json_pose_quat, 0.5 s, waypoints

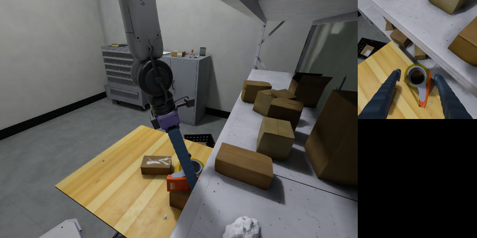R 690 -386 129, 29 -12 -95, -55 -84 -6, 146. Camera 332 -663 620, 63 61 -49, 70 -71 1
{"arm": {"position": [0.690, -0.386, 0.129], "rotation": [0.016, 0.944, -0.287, 0.161], "gripper": 0.146}}

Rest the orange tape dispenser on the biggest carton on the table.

{"arm": {"position": [0.662, -0.368, 0.212]}}
